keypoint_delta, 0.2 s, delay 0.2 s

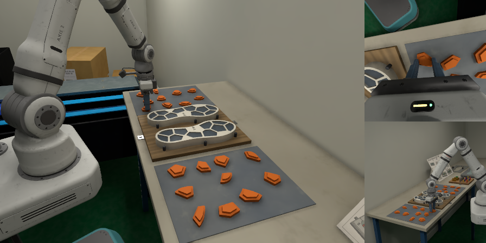R -145 446 917, 1 100 0, -24 0 97, 34. Base. Camera 456, 1 50 87, 100 -2 0

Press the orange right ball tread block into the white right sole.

R501496500498501506501501494
